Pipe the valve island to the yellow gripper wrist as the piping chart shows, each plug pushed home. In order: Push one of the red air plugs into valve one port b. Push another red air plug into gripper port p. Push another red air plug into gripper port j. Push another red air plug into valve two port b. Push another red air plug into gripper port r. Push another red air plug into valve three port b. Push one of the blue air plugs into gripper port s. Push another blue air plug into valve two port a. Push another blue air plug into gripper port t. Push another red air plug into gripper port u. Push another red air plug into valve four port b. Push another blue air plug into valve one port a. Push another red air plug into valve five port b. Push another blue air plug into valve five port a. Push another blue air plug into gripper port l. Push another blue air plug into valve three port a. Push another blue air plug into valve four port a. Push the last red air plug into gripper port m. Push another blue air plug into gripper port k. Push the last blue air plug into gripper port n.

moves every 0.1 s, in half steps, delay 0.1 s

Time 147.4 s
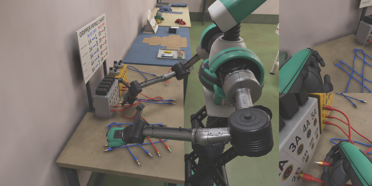C532 R473696531447585492521522595001t515535606i519556607m506545563r490544556l478542551e566645552 L481660416511587548598500478013t518473606i517433608m506457574r490460566l478461559e569590351

R500500500t504512494i502489494r500500499
Rt504511495i502489495
hold
Ri501489494m500500501
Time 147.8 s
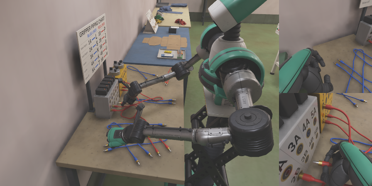C532 R474696531447585493522522595002t515534607i519556608m506546562r490544555l478542550e566645551 L481660416511587548598500478013t518473606i517433608m506457574r490460566l478461559e569590351

hold
R500498498
hold
hold
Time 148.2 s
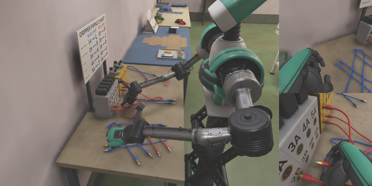C532 R473696531447585493522522595002t516534607i518556609m506546563r490543555l478542550e566644551 L481660416511587548598500478013t518473606i517433608m506457574r490460566l478461559e569590351

hold
hold
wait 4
R496500501500502498500
R490500502497506496500
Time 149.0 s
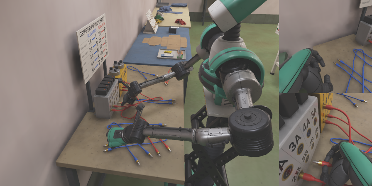C532 R473696531447585493522522595002t516534607i519556609m506546563r490543555l478542550e566644551 L481660416511587548598500478013t518473606i517433608m506457574r490460566l478461559e569590351

R484500503497510494500
R480500504497512494500
R478498502500510498500
R480498504500508500500
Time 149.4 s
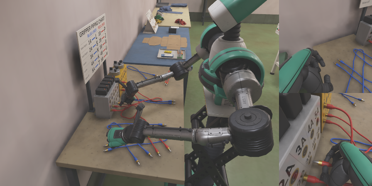C532 R470696532450586495530523593002t516534607i519556609m506546563r490543555l478542550e561642546 L481660416511587548598500478013t518473606i517433608m506457574r490460566l478461559e569590351

R484496503502506502500
R488496502502506502500
Rt503514493i503487492m500499500r500500501l500500501
R492498502500502502500t504516491i503485490
